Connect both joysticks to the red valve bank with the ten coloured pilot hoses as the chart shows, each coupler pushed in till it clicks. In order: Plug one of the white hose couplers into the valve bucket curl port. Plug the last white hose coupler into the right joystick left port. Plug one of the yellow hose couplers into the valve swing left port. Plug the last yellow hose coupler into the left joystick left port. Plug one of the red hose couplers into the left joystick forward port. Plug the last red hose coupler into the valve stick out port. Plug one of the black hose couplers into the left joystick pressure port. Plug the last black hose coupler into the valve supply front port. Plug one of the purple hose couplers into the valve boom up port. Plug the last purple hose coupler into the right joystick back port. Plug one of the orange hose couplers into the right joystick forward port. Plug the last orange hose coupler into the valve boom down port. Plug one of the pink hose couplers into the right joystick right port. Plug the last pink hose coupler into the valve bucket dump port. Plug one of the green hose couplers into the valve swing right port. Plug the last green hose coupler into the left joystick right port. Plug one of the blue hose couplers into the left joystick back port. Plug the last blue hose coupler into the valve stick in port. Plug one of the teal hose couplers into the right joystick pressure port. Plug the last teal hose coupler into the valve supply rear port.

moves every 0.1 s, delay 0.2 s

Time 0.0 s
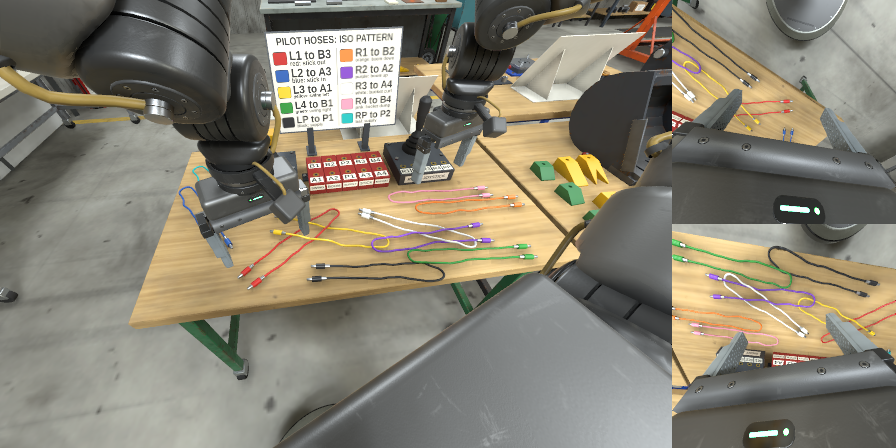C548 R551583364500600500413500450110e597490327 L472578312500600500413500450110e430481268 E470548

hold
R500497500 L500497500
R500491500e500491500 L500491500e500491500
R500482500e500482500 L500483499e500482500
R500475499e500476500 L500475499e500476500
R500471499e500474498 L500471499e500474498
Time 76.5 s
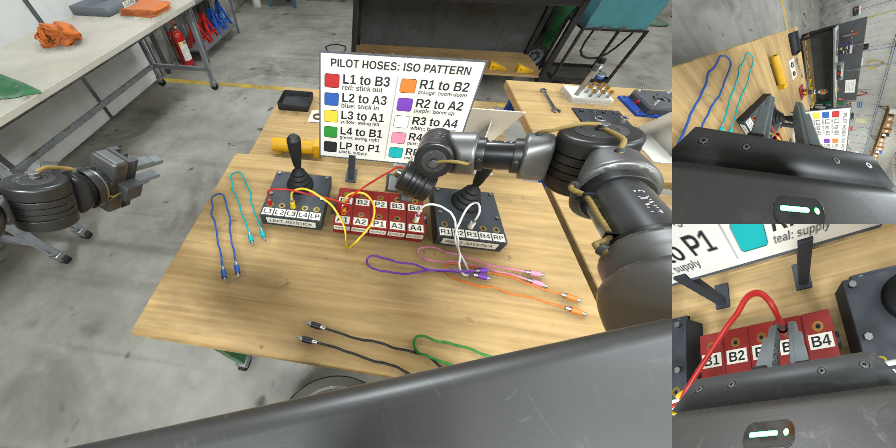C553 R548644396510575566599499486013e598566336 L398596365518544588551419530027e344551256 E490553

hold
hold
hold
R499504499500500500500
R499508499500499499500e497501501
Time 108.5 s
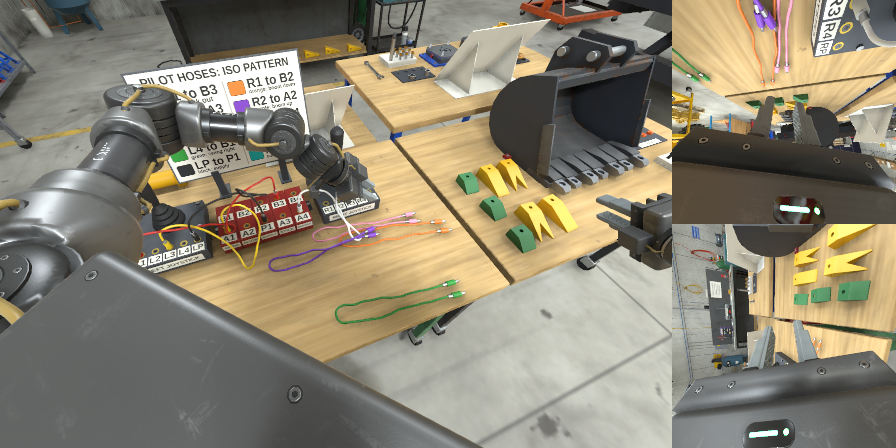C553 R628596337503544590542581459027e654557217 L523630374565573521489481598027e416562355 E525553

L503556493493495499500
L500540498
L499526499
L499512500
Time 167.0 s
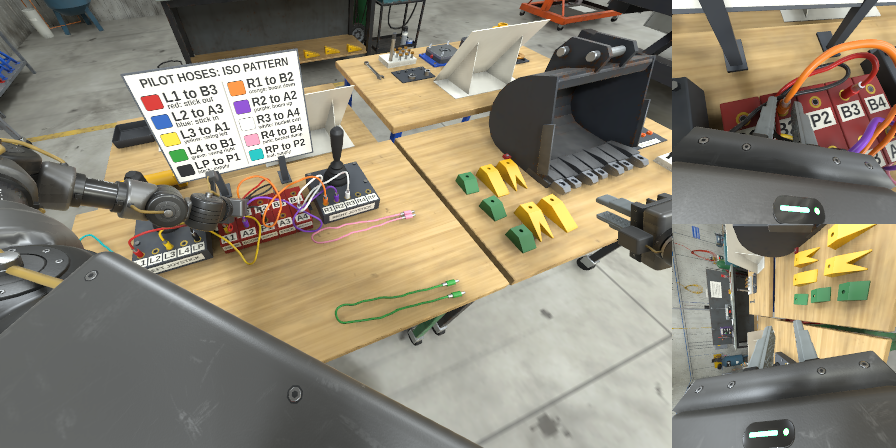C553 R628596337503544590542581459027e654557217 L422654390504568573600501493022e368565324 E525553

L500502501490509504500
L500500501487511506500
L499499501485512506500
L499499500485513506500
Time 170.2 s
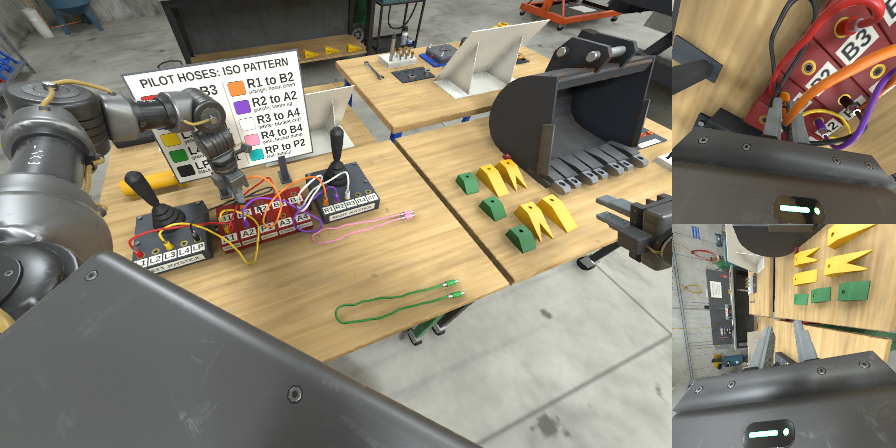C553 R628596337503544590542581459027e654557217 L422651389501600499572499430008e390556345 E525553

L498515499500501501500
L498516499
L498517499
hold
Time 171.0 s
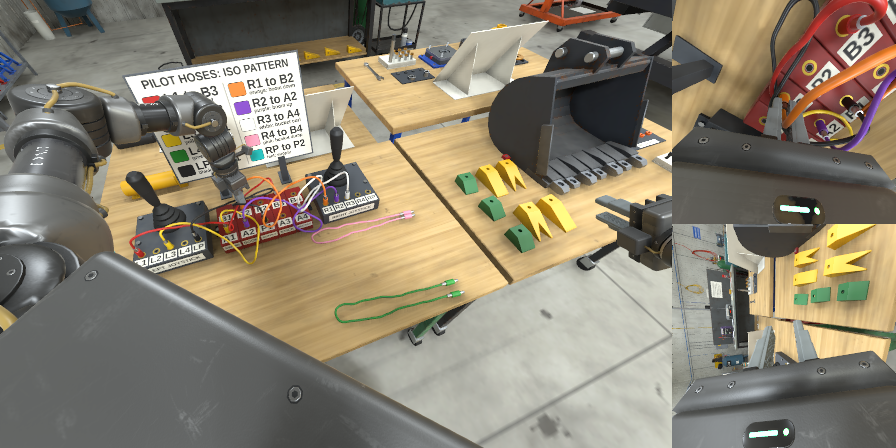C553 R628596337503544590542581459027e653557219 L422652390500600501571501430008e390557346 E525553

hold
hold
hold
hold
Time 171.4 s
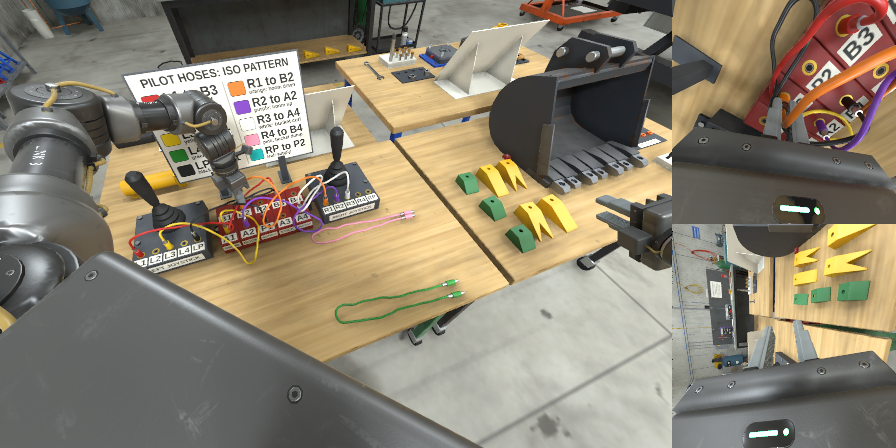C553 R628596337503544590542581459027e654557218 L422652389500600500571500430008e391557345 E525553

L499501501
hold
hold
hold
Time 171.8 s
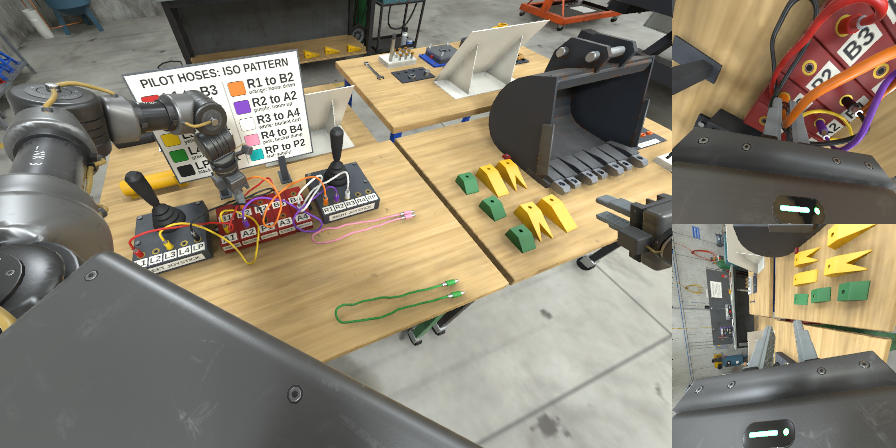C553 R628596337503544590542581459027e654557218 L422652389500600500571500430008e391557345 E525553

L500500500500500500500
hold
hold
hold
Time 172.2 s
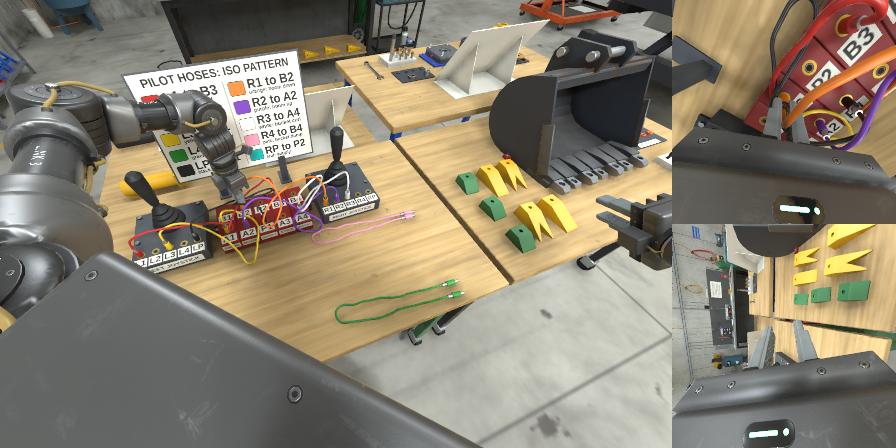C553 R628596337503544590542581459027e654557217 L422652389500600500571500430008e391557345 E525553

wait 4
L500500500500500500515
hold
hold
hold
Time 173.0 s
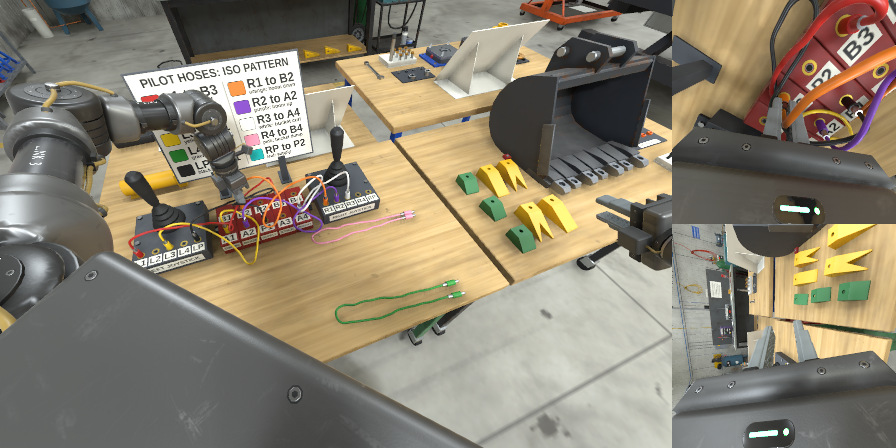C553 R628596337503544590542581459027e654557217 L422652389500600500571500430009e391557345 E525553

hold
L499497501
L499490501501500500504
L499474501
L500459501e493477497
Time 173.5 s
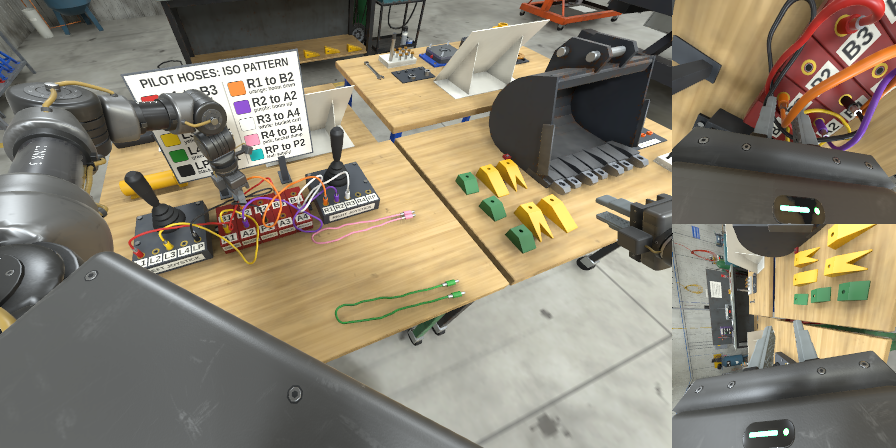C553 R628596337503544590542581459027e654557217 L422652389500600499571499430023e391557345 E525553

L504451501500498499500e496467498
L509454500501495499500e500465499
L523469501502489497500e504476502
L538485501504483495500e507489504
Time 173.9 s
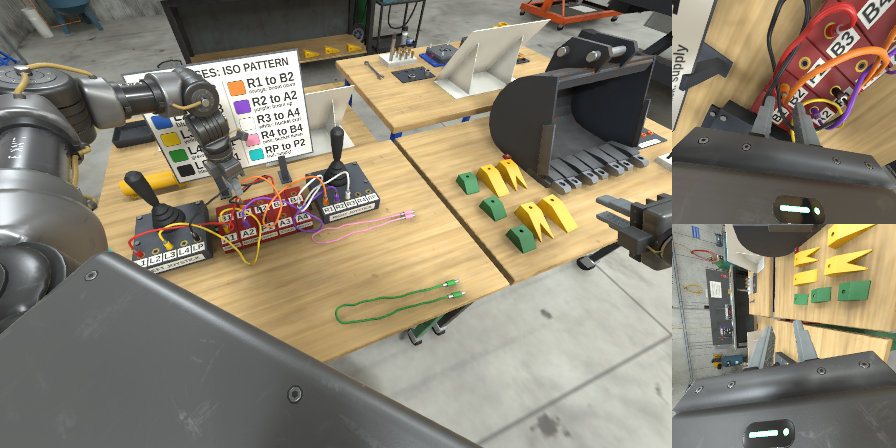C553 R628596337503544590542581459027e654557217 L423641389500600501571500430026e388549343 E525553

L556496502505475491500
L567499503505470489500
L575499503503466486500
L576499502501464484500
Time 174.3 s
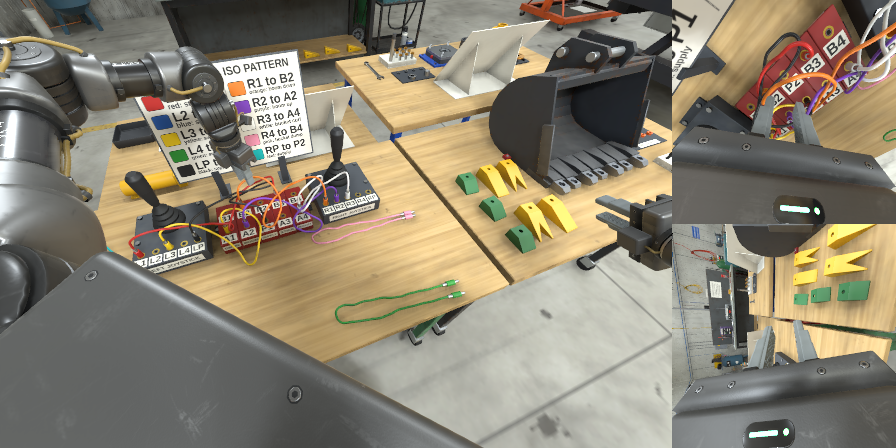C553 R628596337503544590542581459027e654557217 L436630390506600506585498447027e391543345 E525553

L576500501499463482500
L577500501497463480500
L577500502493463480500
L577499502490462479500
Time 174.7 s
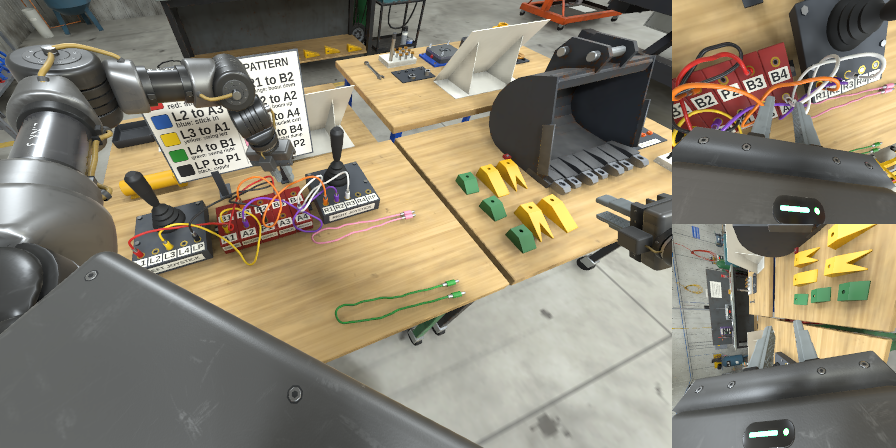C553 R628596337503544590542581459027e654557217 L465630391521597515598480491027e400547350 E525553

L578499502488461479500
L577500501486461478500
L577500500482461478500
L575501501480462478500e544523506
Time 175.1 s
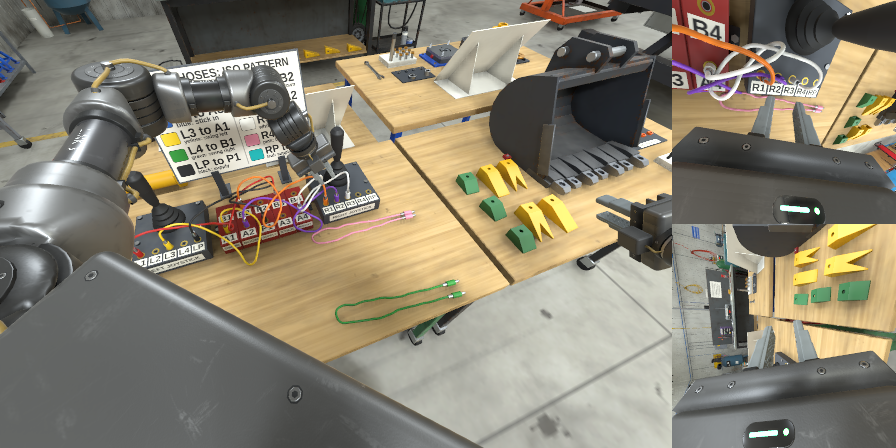C553 R628596337503544590542581459027e654557217 L495630392537591519581458541027e413554355 E525553

L575504501477462479500
L573508501476463480500
L571515500474464481500
L567521501473465483500
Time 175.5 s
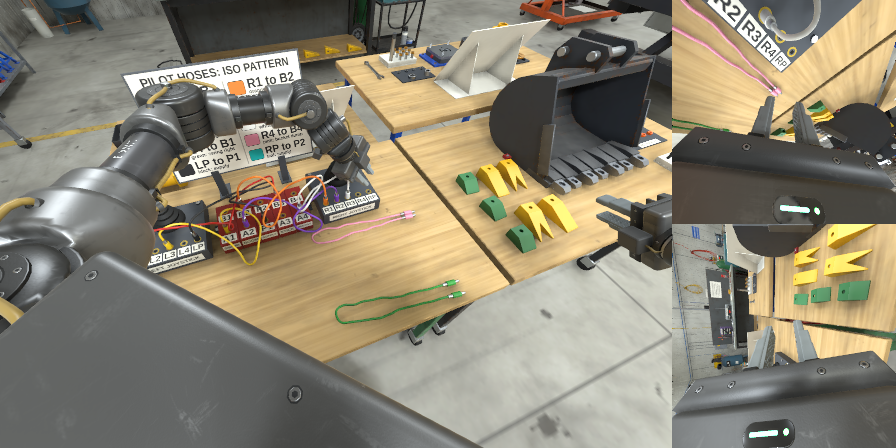C553 R628596337503544590542581459027e654557217 L524630392552583520536457583027e431563358 E525553

L556531500476471486500
L543539500481477489500
L527547500488485493500
L513547501494492496500
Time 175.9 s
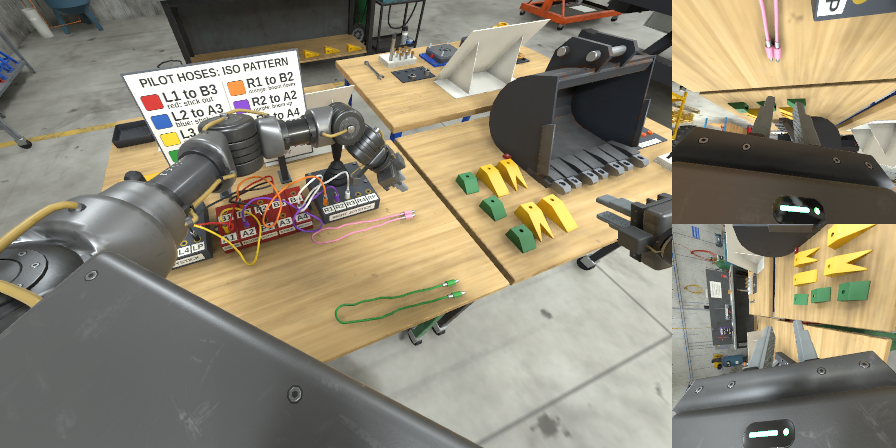C553 R628596337503544590542581459027e654557217 L550638392562576518487487598027e451576355 E525553

L503538501
L499526501
L498513501
hold
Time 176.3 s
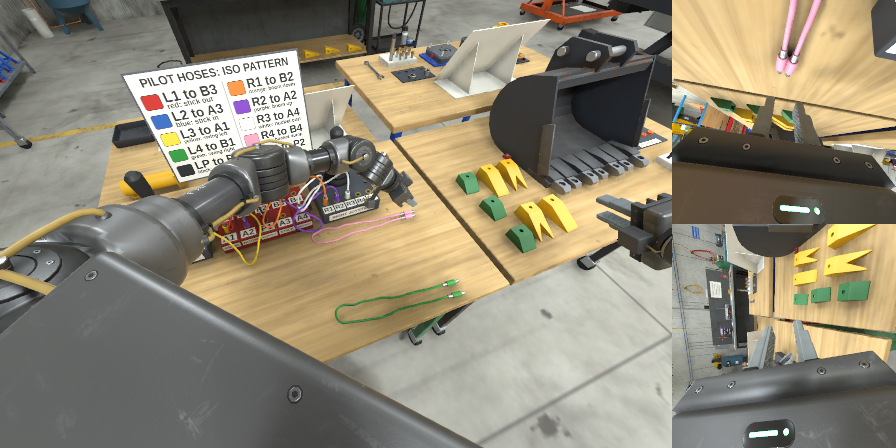C553 R628596337503544590542581459027e654557217 L558653392565574518473501596027e461587349 E525553

hold
hold
hold
hold
hold
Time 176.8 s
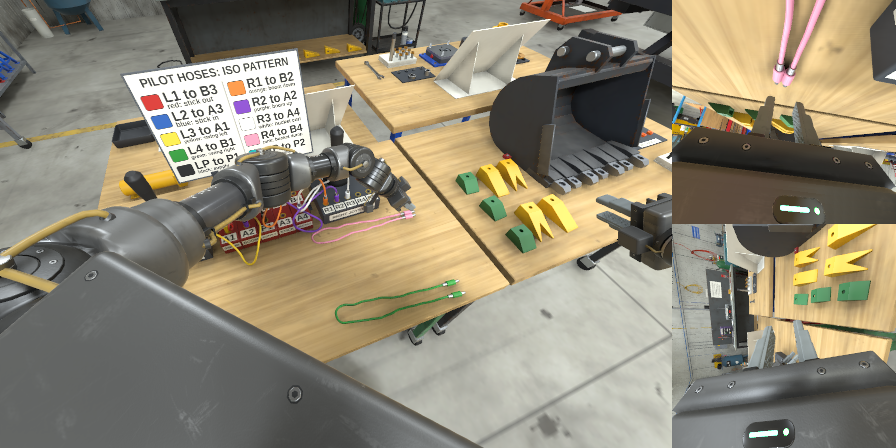C553 R628596337503544590542581459027e654557217 L557658393565574518473500596027e462589348 E525553

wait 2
L510505496499500504500
L520510492498500507500
L528513489498500509500
L526514490498500509500
L517515493499500506500
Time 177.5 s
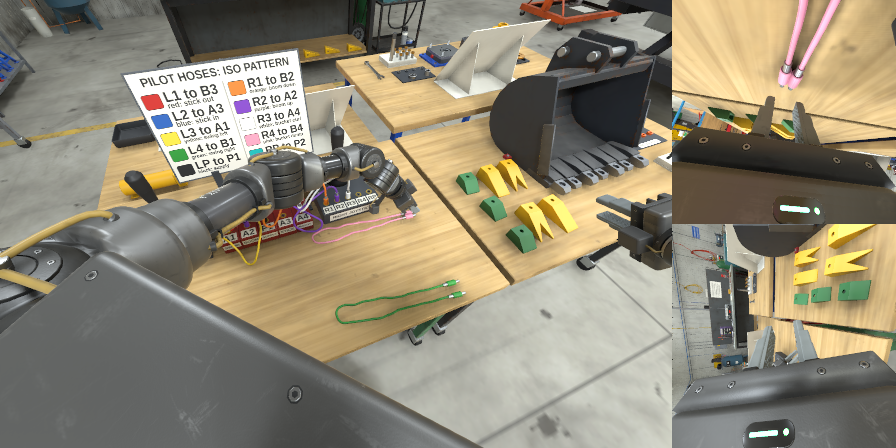C553 R628596337503544590542581459027e654557217 L562661391560578517473500596027e469588347 E525553

L506517497
L498516500
L497512500
hold
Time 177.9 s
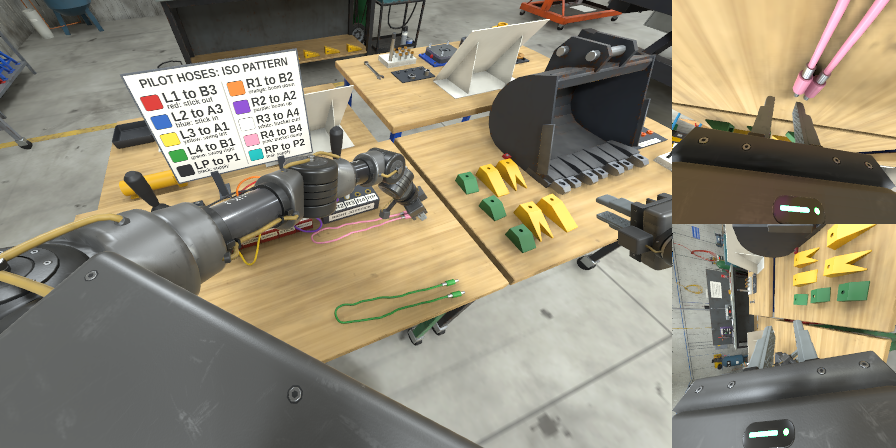C553 R628596337503544590542581459027e653557217 L567667389555582516473500596027e485586340 E525553

L499503498
L500502494
L501501490
L503500487
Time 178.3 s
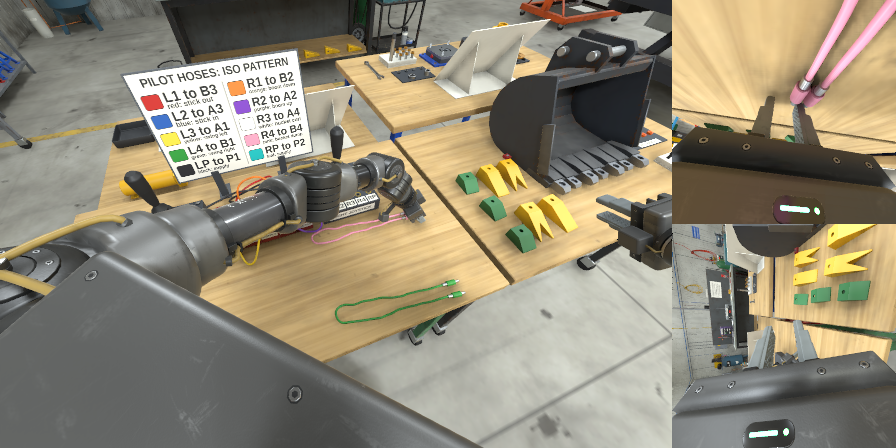C553 R628596337503544590542581459027e653557217 L567669388555582516473500596027e487587338 E525553

L504500486
L503498490
L502495496
L500487501
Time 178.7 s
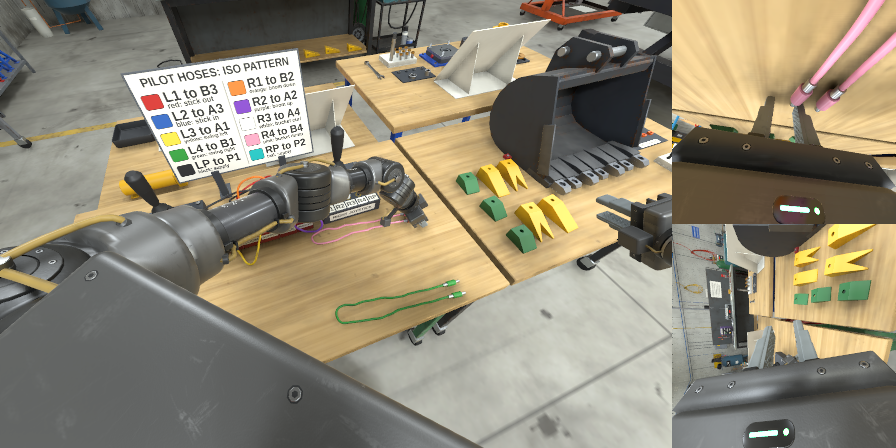C553 R628596337503544590542581459027e654557217 L569669383555582516473500596027e483589340 E525553

L498480502500501499500e490489511
L490479502500507497500
L482482502501513494500
L475486503501517492500
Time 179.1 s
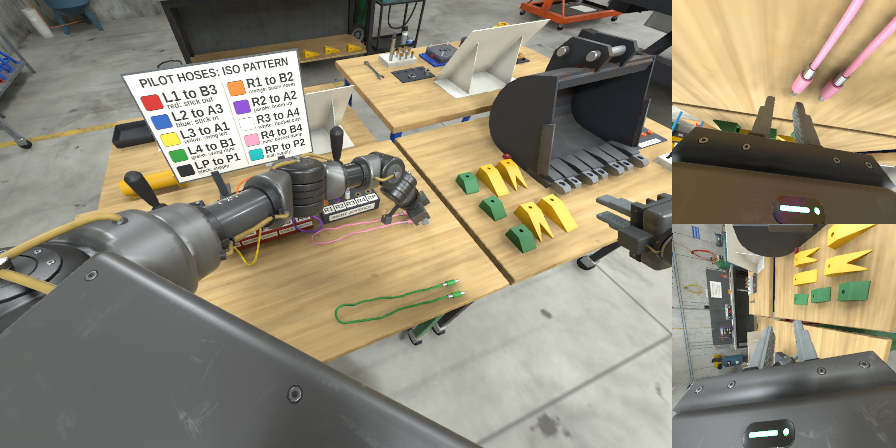C553 R628596337503544590542581459027e654557217 L568664383556582515474500596027e479588342 E525553

L475487504501517491500
L483491503500511493500
L493496500500505497500
hold
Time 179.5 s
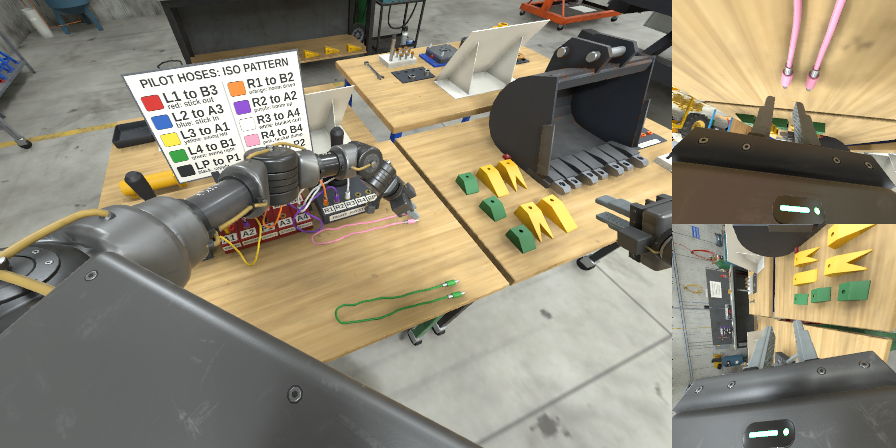C553 R628596337503544590542581459027e654557217 L560659384566575504494500600027e466587348 E525553

hold
hold
hold
hold
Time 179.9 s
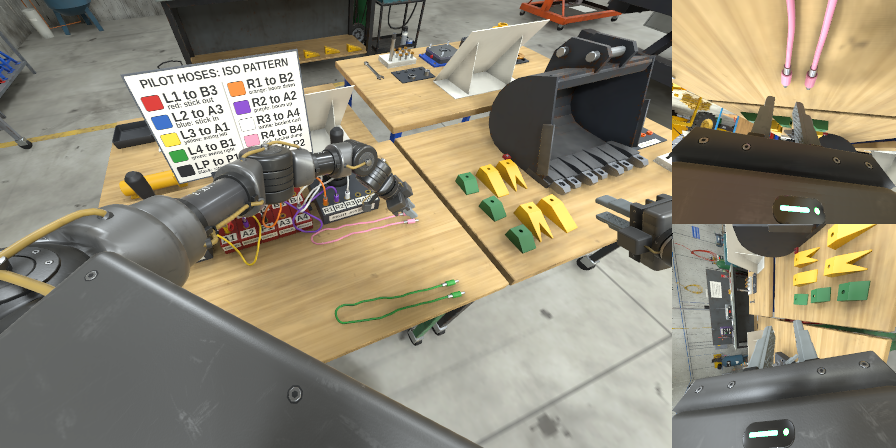C553 R628596337503544590542581459027e653557217 L559658384567575503496500600027e463586349 E525553

hold
L498505508500493500500
L496511515500487500500
L493515519500483500500
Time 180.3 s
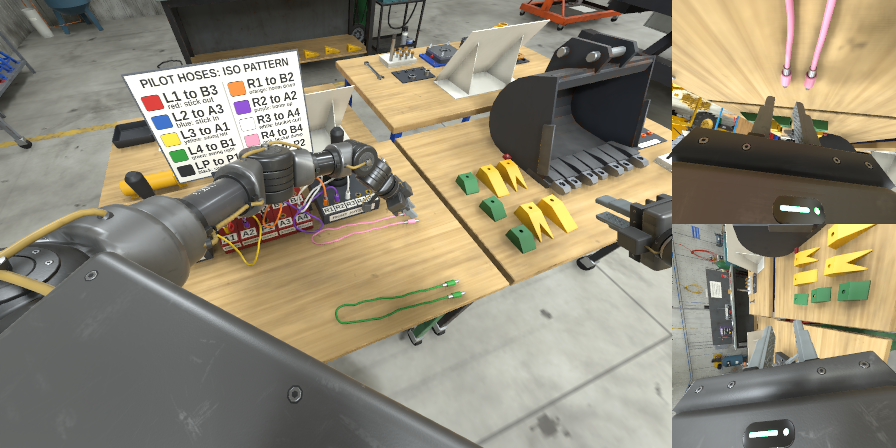C553 R628596337503544590542581459027e654557217 L559658385567575503496500600027e464586349 E525553

L493514519500484499500
L494517512500489500500
L498518506
L501515500
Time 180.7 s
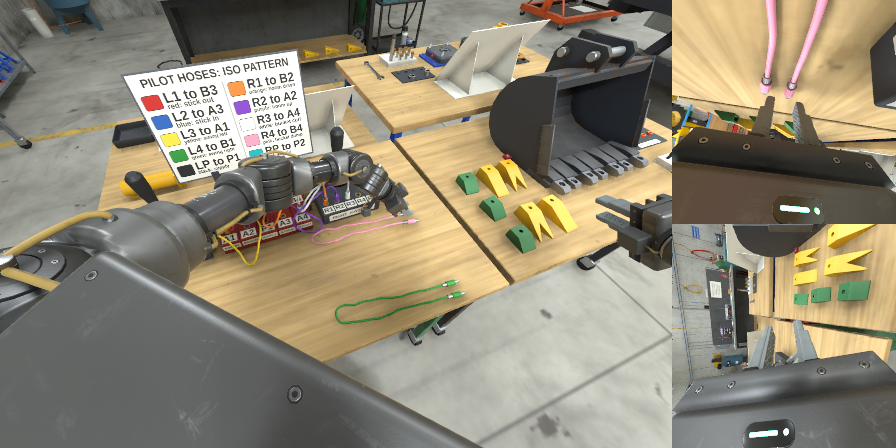C553 R628596337503544590542581459027e654557217 L556664392565574516475500597027e463591347 E525553

L501510499
L499505500
hold
hold
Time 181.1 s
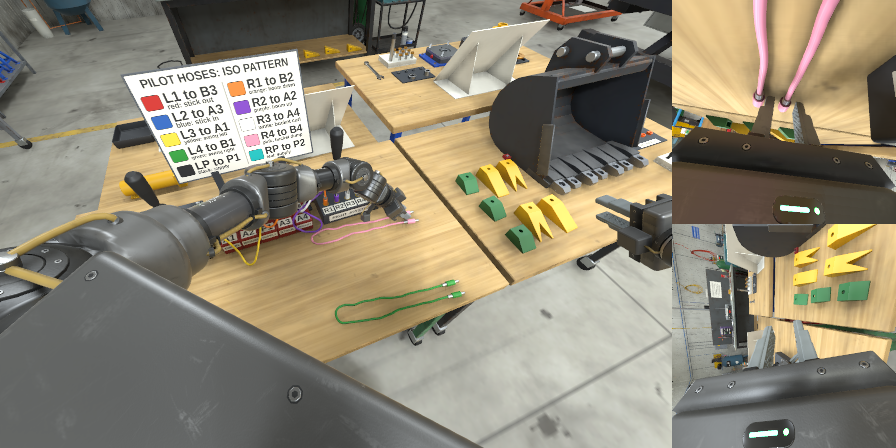C553 R628596337503544590542581459027e653557217 L556669392564575518473500596027e465594345 E525553

L500500500500500500473
hold
hold
hold
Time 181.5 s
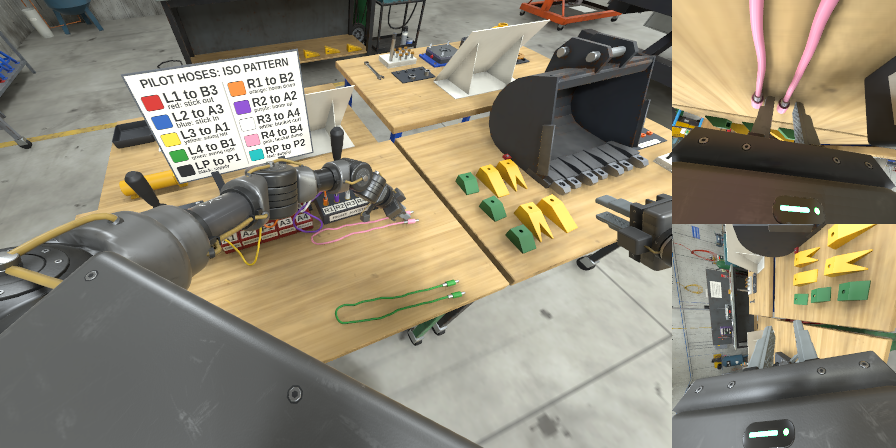C553 R628596337503544590542581459027e654557217 L556669392564575518473500596020e465594345 E525553

hold
hold
L500493500
L500483500
L500466500
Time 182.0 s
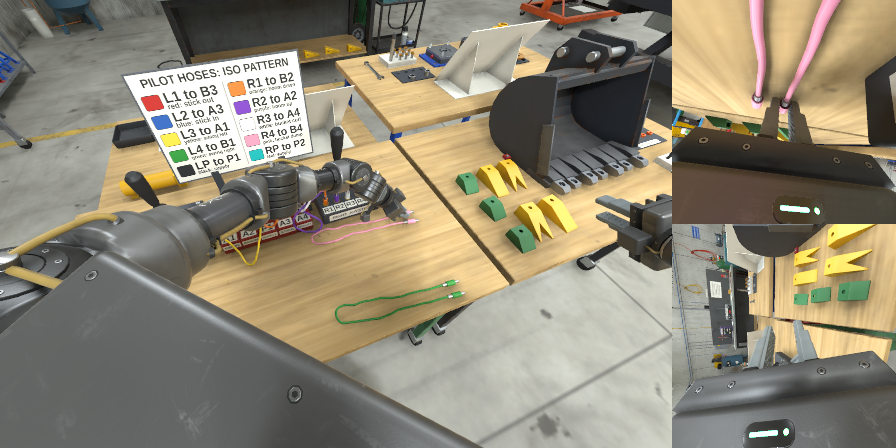C553 R628596337503544590542581459027e654557217 L556669392564575518473500596013e465594345 E525553

L499453500501501500500
L496444500504504503500e480470518
L492442500508508507500e485461520
L485449501514515513500
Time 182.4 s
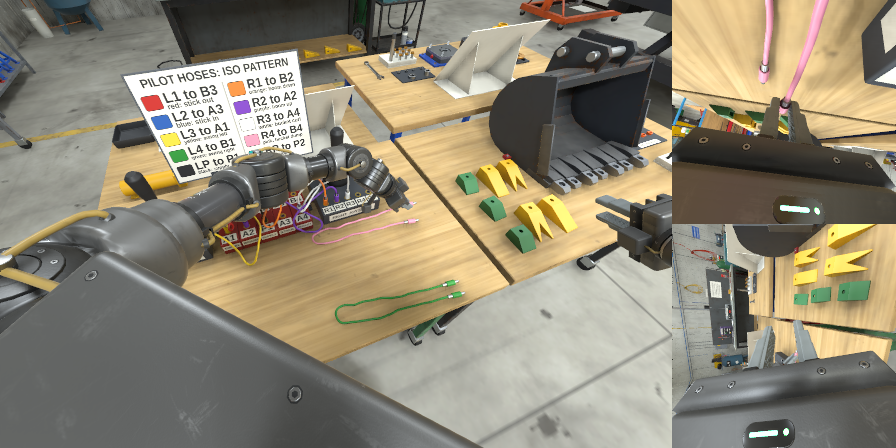C553 R628596337503544590542581459027e654557217 L556656392564575518474499596013e460590348 E525553

L479460501519520518500
L474473502523524522500
L473482502525527524500
L472487504525528526500
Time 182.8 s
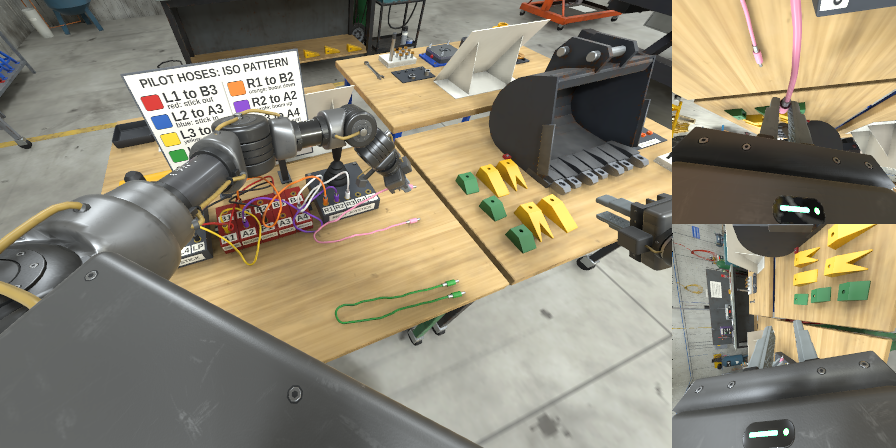C553 R628596337503544590542581459027e654557217 L550637392554581522496476597013e455574355 E525553

L471487504525528526500
L471489504524527527500
L471491504524527527500
L473495504523526528500
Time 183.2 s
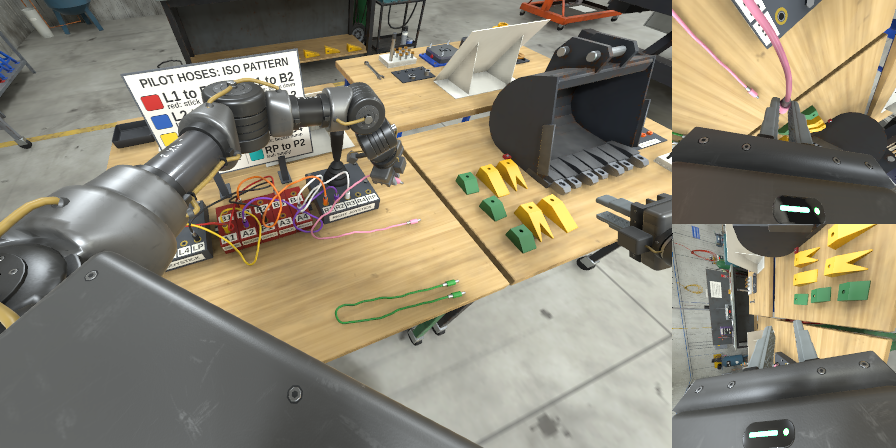C553 R628596337503544590542581459027e654557217 L539632394536587534541452578013e455562358 E525553

L473498504523526529500e510480500
L473500504523526529500e511480499
L474501504522525530500e513486498
L474502505521524530500e513491499
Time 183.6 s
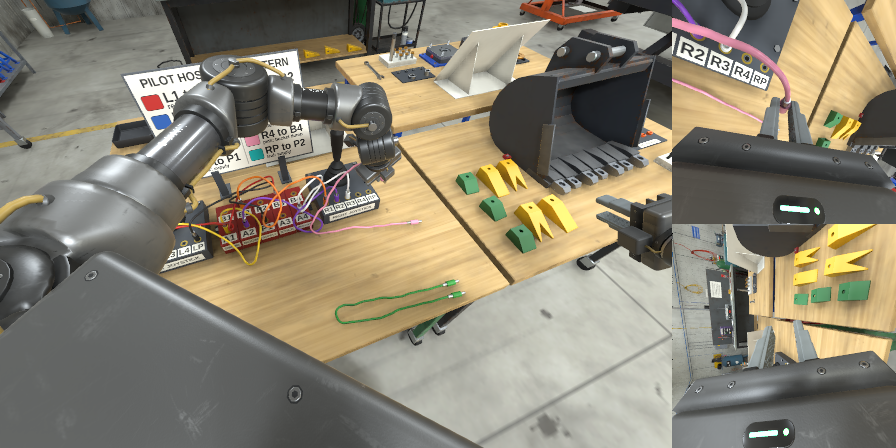C553 R628596337503544590542581459027e654557217 L528630395519584551580457541013e457553358 E525553

L477504506519522528500e513494497
L480515508516518524500e512505496
L485526510512514519500e510515497
L492536513507508511500e508522497
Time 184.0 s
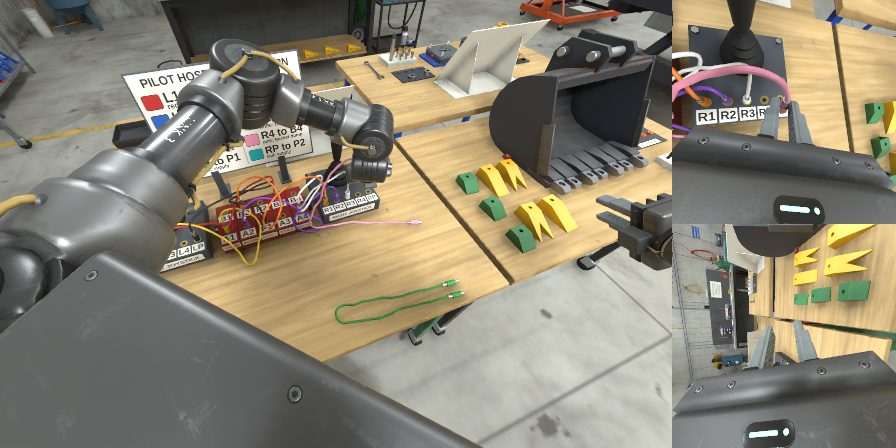C553 R628596337503544590542581459027e654557217 L519631397508572568599486504013e461549358 E525553

L497539514504504505500e505526497
L499532511e504521497
L500523506e501515499
L500510503
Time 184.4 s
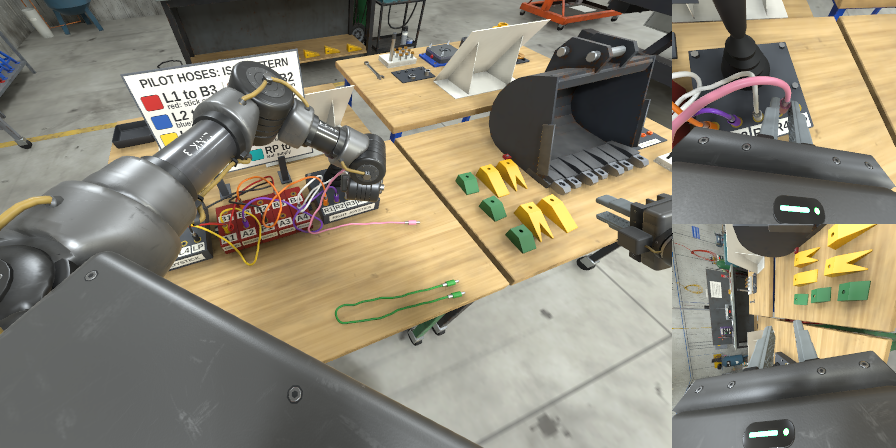C553 R628596337503544590542581459027e654557217 L516645402505567574600501493013e464556356 E525553

L500504500
hold
hold
hold
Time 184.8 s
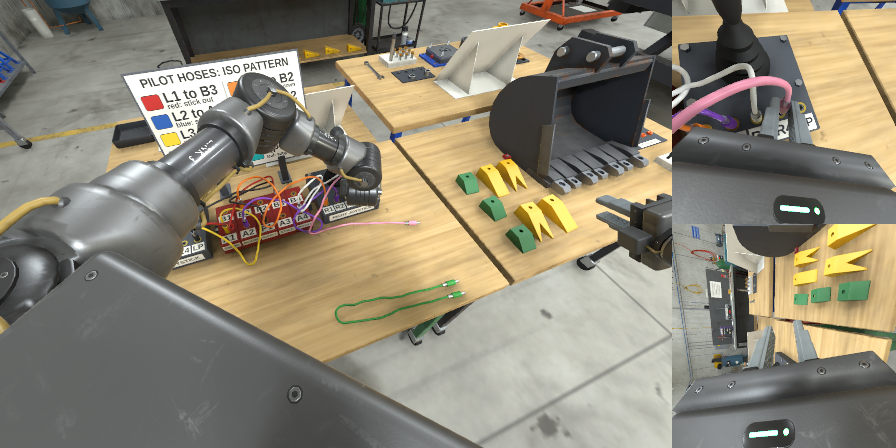C553 R628596337503544590542581459027e654557217 L516649403505567574600501493013e465560356 E525553

L500503500501500500500
L499507501
L499510500
L499511500
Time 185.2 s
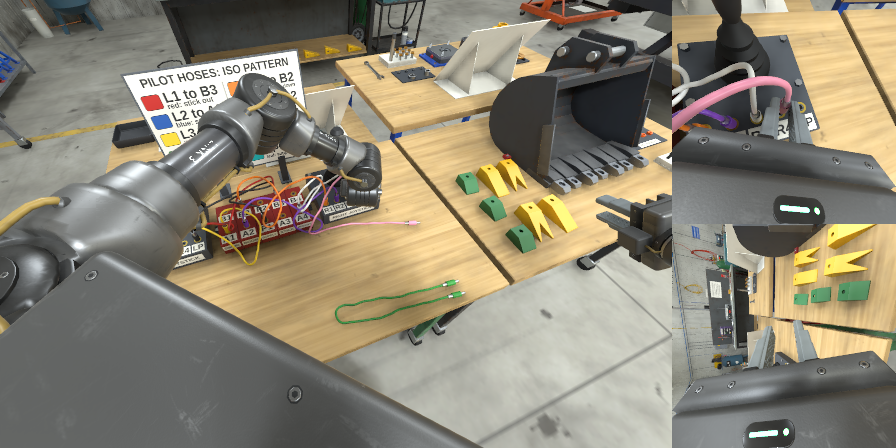C553 R628596337503544590542581459027e654557217 L516650403505566575600501493013e465560356 E525553

L500511499
L500512499499501500500
L500514499
L500514499497500501500
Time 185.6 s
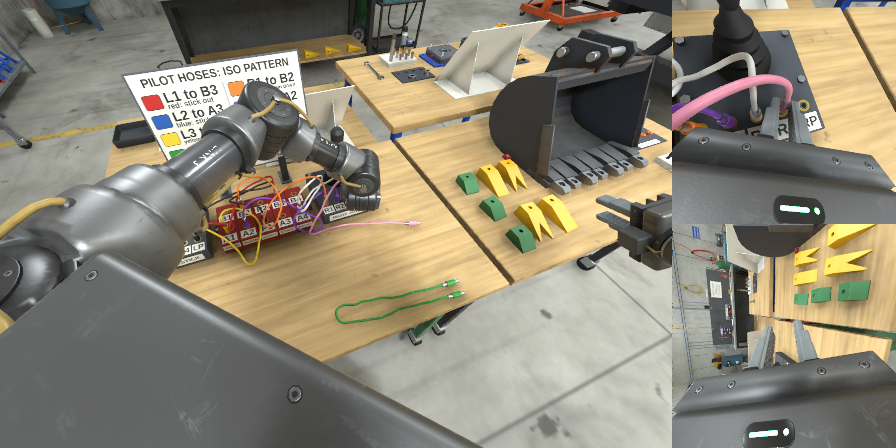C553 R628596337503544590542581459027e654557217 L516653404505565576600501493013e466563356 E525553

L499516499
L499517499496500501500
L499514499
hold
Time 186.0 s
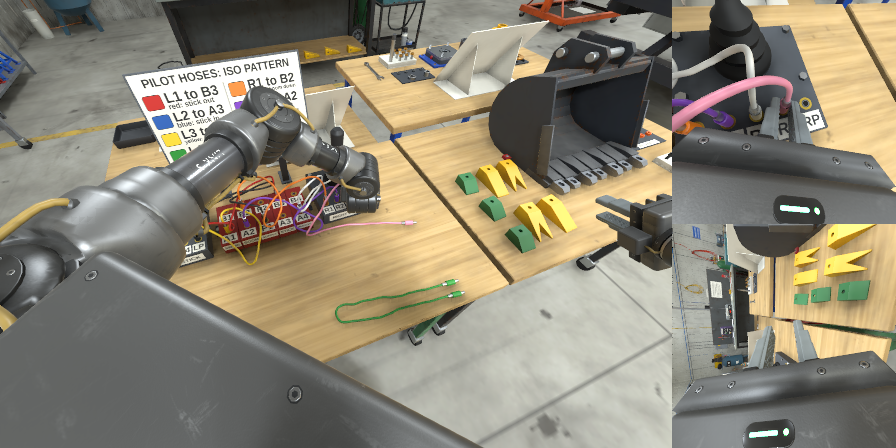C553 R628596337503544590542581459027e654557218 L516655404505565576600501493013e466565356 E525553

L500508499497501500500
L500504499499501500500
L501503500
hold
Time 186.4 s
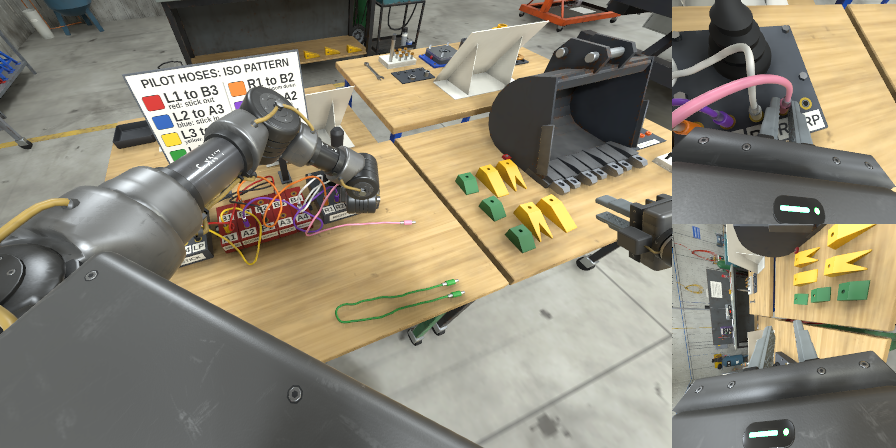C553 R628596337503544590542581459027e654557218 L516655404505565576600501493013e466565356 E525553

hold
L500503500499500500500
hold
hold
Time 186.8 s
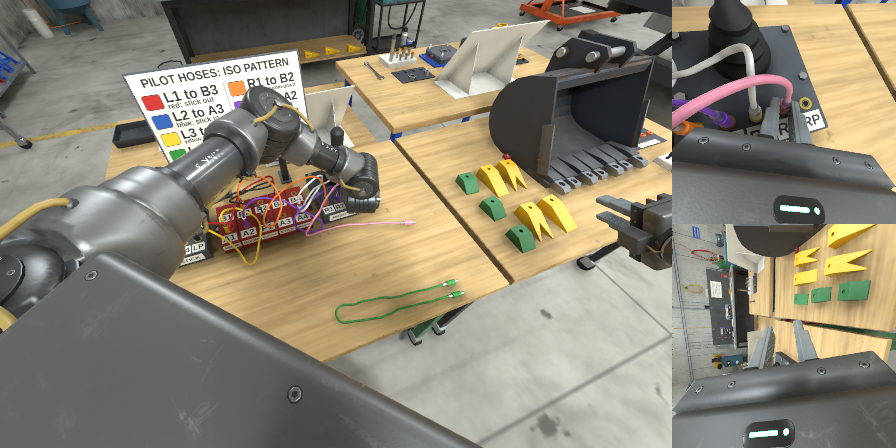C553 R628596337503544590542581459027e654557218 L516655404505565576600501492013e466565355 E525553

L500501501500500500500
hold
hold
hold
L500500500
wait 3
L500500500500500500510
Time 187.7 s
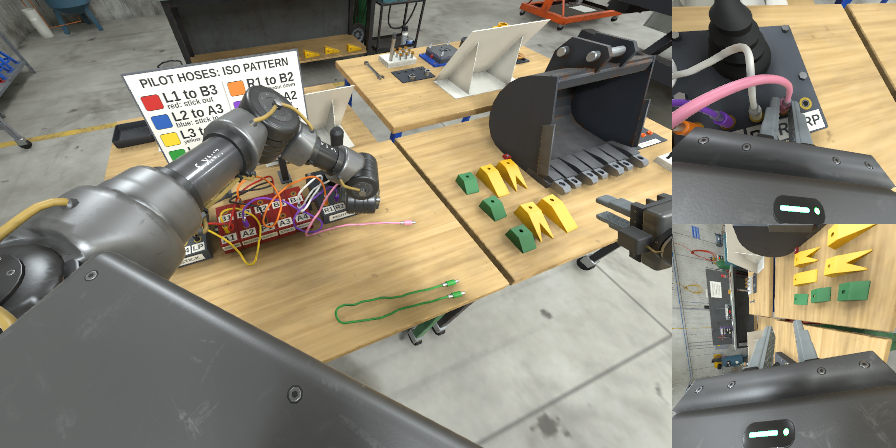C553 R628596337503544590542581459027e654557217 L516655404505565576600501492013e465565355 E525553

hold
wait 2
L500499499
L500496493499500500500
L499490486499500500503
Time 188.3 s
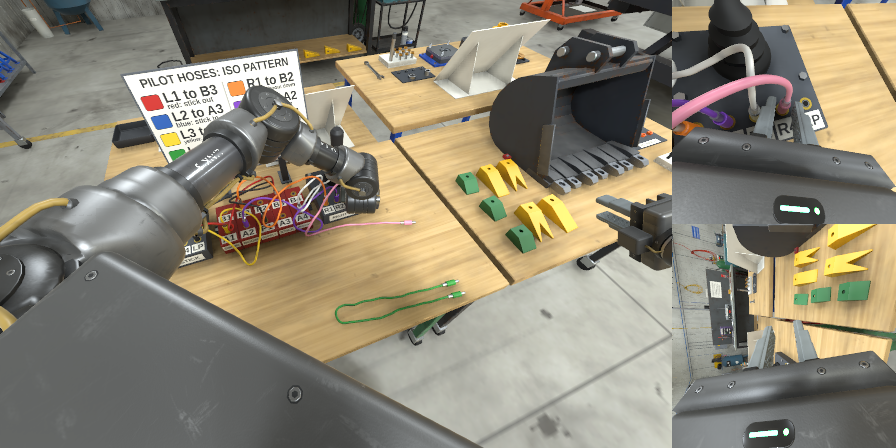C553 R628596337503544590542581459027e654557217 L516655404505565576600501492023e466565355 E525553

L498478477
L498466471
L499454473499499499500e499477503
L501450480498498498500e505465501
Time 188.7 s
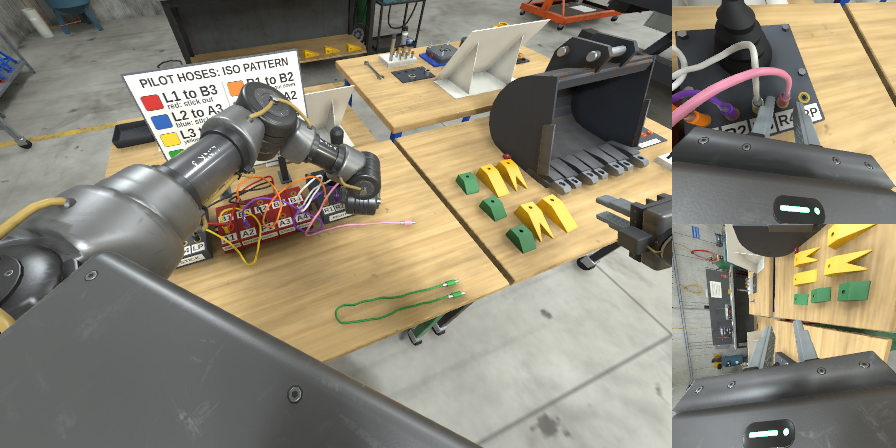C553 R628596337503544590542581459027e654557217 L515651398505566575600501492026e464563356 E525553

L505458489495495493500e504460502
L511471494490492488500
L517485496484488482500
L522493496480485477500
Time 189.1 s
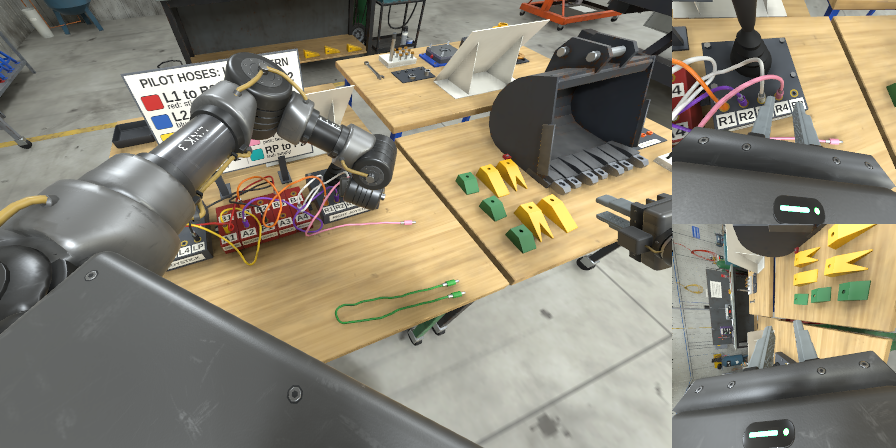C553 R628596337503544590542581459027e654557217 L516636391506567574600498493026e465551357 E525553

L524499495477482474500
L526500494475480473500
L527499493474480474500
L527499494474480474500
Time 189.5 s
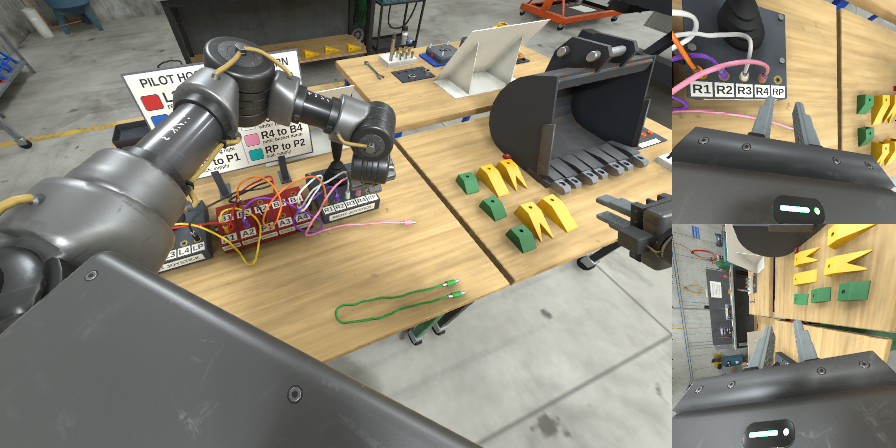C553 R628596337503544590542581459027e654557217 L522630389514579560596474513026e458548358 E525553

L527500494474479475500
L526502494473478476500
L527504494472478476500
L527506495472478477500
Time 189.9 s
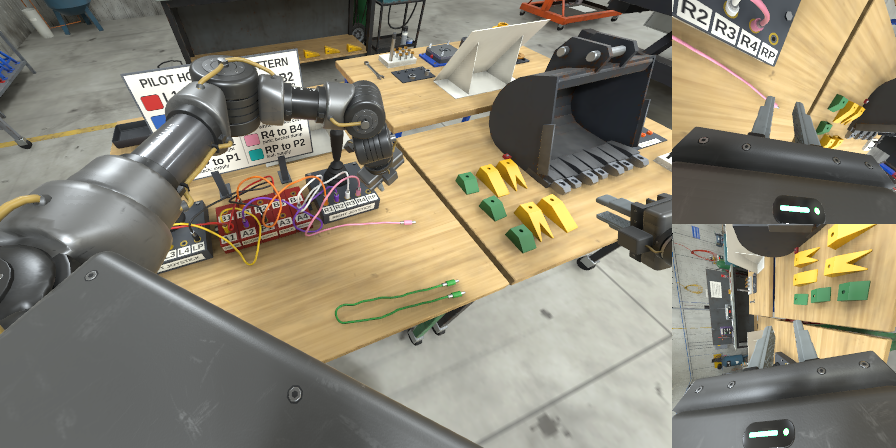C553 R628596337503544590542581459027e654557217 L534630386532588534570454555026e452554359 E525553

L527508495472477477500
L527509495472477478500
L526512495472477479500
L524517496474479480500
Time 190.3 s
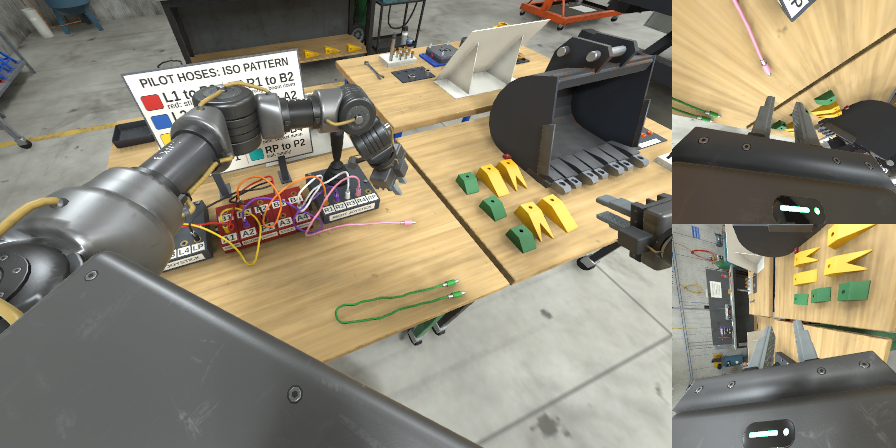C553 R628596337503544590542581459027e654557217 L543631384550585516539461584026e450565358 E525553

L519528497479483484500
L514539498485487488500
L508546499492493493500
L503546499497497497500
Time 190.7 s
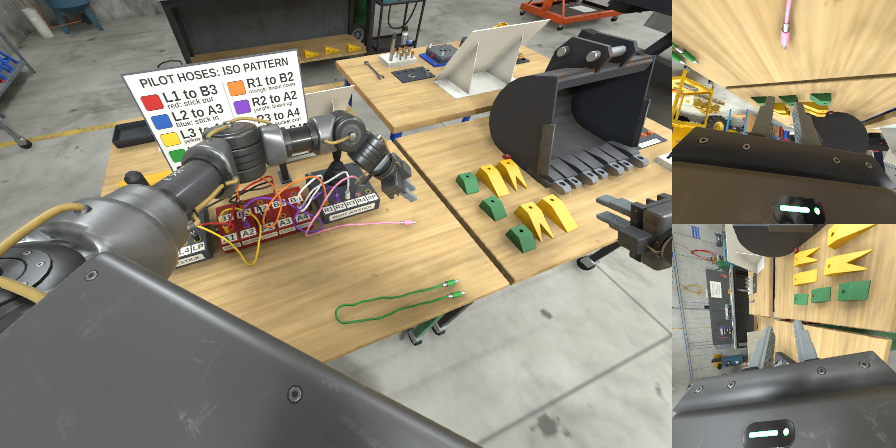C553 R628596337503544590542581459027e654557217 L554638383570571504501493600026e450580354 E525553

L501537499499499499500
L500523500
L500511500
L499504500
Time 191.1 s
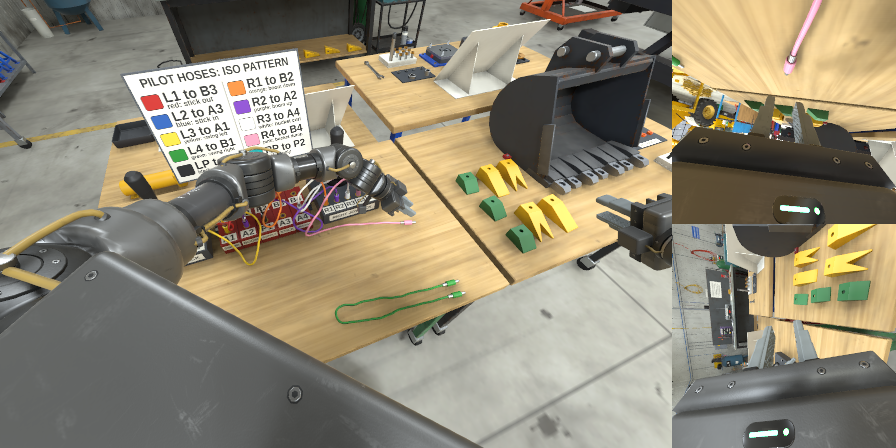C553 R628596337503544590542581459027e654557217 L556655383574567504495501600026e453591349 E525553

hold
hold
hold
L498510499
L497520498
